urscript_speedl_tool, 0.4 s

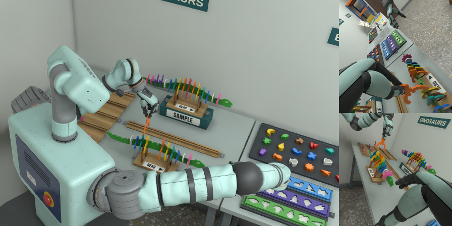R 292 1182 1042, -45 89 2, -29 -17 94, 81, tips 13 -10 103, 18 89 104, 3 90 105. L -1 1123 1300, -3 100 0, -96 -3 26, 0, tips 13 -33 105, 14 -45 106, 6 -37 56. Base. Camera 1354, 5 65 76, 100 -7 0

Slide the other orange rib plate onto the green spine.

speedl(in_tool([-0.001, -0.001, 0.000, 0.00, 0.00, 0.00]), a=5) # right
rq_move(0) # right
set_thumb([0.000, 0.000, 0.000]) # right
set_index([0.000, 0.000, 0.000]) # right
set_middle([0.000, 0.000, 0.000]) # right
speedl(in_tool([0.037, -0.067, 0.108, -0.01, -0.01, 0.27]), a=5) # left
rq_move(255) # left
set_thumb([0.000, 0.000, 0.000]) # left
set_index([0.000, 0.000, 0.000]) # left
set_middle([0.000, 0.000, 0.000]) # left
set_base([0.000, 0.000, 0.000])
